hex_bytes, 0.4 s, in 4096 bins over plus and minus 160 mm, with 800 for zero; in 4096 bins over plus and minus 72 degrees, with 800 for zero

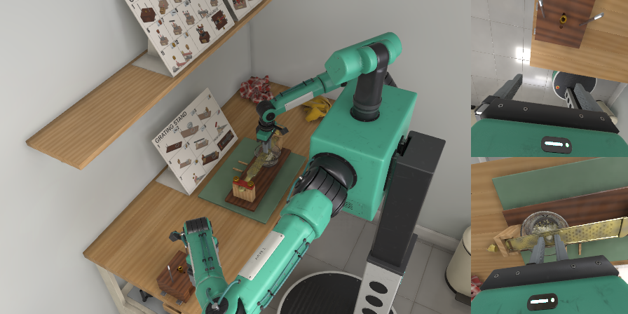R 64 1367 1463, 0 100 0, -46 0 -89, 21. L -170 1282 805, 1 100 0, 51 0 86, 110. Base. Camera 1483, -4 69 72, 100 6 0

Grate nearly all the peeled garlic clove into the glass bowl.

7FE7FC82B800800800CEC800800800800800800000800800800
